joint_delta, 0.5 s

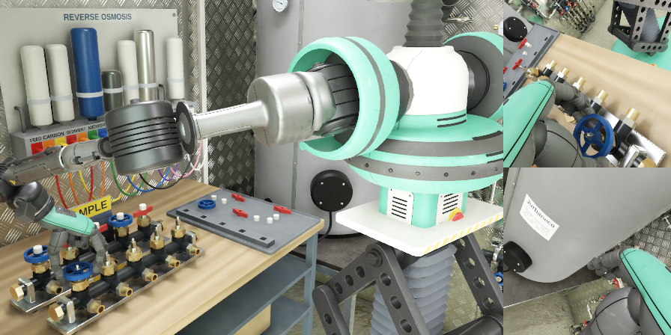R joints 66 118 -16 137 106 -94 58, 264 -355 486, -1 0 -100, 88 -48 -1, 96, tips 15 -12 123, 21 106 124, 4 106 125, -13 107 122, -28 104 102. L joints 62 80 -82 59 128 -88 -126, 341 553 111, 2 3 -100, 11 99 3, 49, tips 15 -12 125, 24 -76 125, 6 -77 125, -10 -43 56, -22 -42 51. Torso joints 336. Base. Camera -505 753 597, 77 -56 -32, -58 -81 1

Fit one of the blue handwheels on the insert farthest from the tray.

L499500499500500501500511t500506500i500492500m500492500r500500501l500500501
